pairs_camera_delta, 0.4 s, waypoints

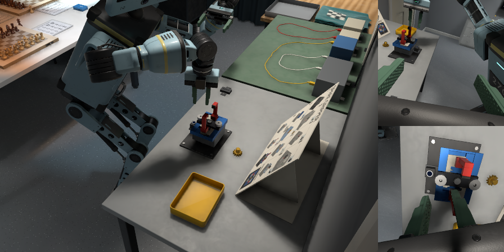R 43 -91 1150, -1 75 66, 99 11 -11, 33. L 100 -438 1428, -44 73 -52, -90 -32 30, 110. Base. Camera 870, 0 -75 -66

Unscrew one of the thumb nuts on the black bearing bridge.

R: position x=+1 y=+55 z=+54 rotation rx=-0.2 ry=-0.7 rz=-1.0 | L: position x=+0 y=+0 z=+0 | base forward=+0 left=+0 turn_left=+0.0
